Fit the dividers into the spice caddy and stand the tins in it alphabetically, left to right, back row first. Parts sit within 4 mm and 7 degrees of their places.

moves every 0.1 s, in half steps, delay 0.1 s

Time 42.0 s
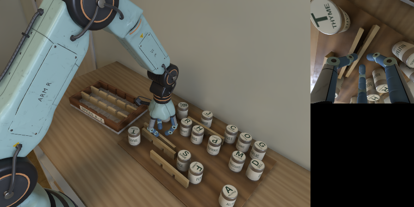C538 R508656405500600500577500564027t500479646i518511647m482511647e468527364

R500504500
hold
R502504501
R502506501
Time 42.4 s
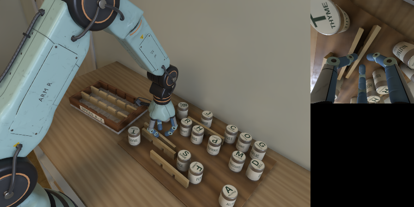C538 R508656405500600500577500564027t500479646i518511647m482511647e468528364

R502508501
R502508501
R500506500
hold
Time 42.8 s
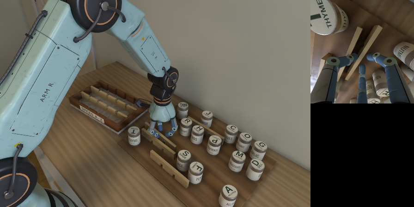C538 R509658405500600500577500564027t500479646i518511647m482511647e469529365

hold
hold
Rt500505500i496497500m504497500
hold
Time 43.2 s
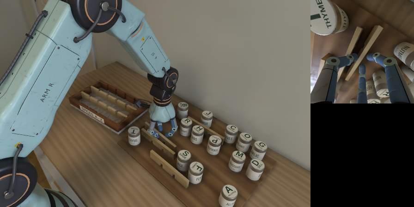C538 R509658405500600500577500564026t500479646i518511647m482511647e469529365

Ri496497500m504497500
Rt500505500i495497500m505497500
Rt500505500i495497500m505498500
Rt500499500i495497500m505497500
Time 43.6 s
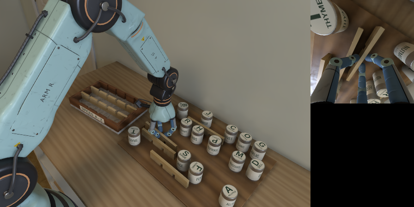C538 R509658405500600500577500564015t500484647i513508647m486508647e469529365

Rt500499499i500500499m505497499
Rt500499499i501500499m505496499
Rm505496499
Ri499499500m501499500
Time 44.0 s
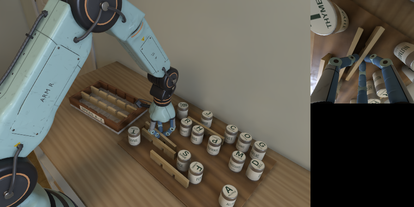C538 R509658405500600500577500564012t500482647i512507646m491506647e469529365

Rt500512495i486492493m512492492
Rt500521488i475485482m523486481
Rt500528483i470482474m529481472
Rm526482475
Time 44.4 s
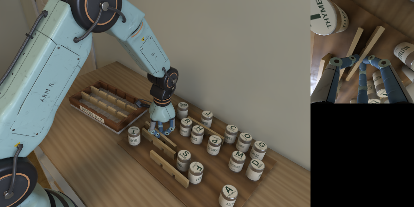C538 R509658405500600500577500564004t500485646i506505644m495505645e469529365

Ri474483477m527482475
Rt500525485
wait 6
R500494500
R500486500
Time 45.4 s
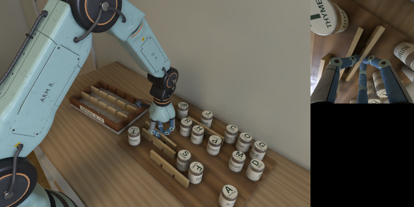C538 R509658405500600500577500564003t500485646i506505644m495505645e469528365

R500472500
R500458500
R496444502
R490430507
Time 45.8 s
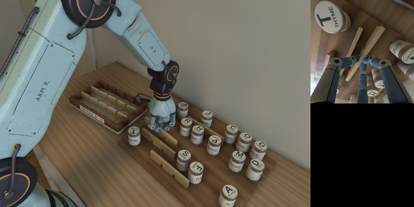C538 R509651405500600500577500564003t500485646i506505644m495505645e467526363

R473432523500488503500
R448446544502466504500
R430468558505452506500
R423484565507444508500
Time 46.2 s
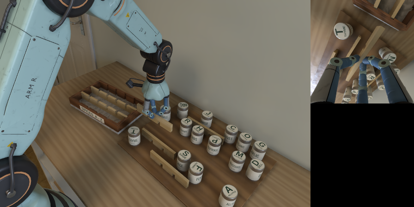C538 R501638412499600502565500576003t500485646i506505644m495505645e460520359

R420496565507440508500
R420500565507440508500
R422500566510440507500
R420500568511440505500
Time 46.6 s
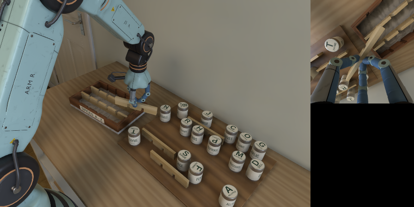C538 R483637427492600505526498597003t500485646i506505644m495505645e454520364

R423500565512442504500
R420502565514440505500
R423500565514442505500
R420500565515442503500
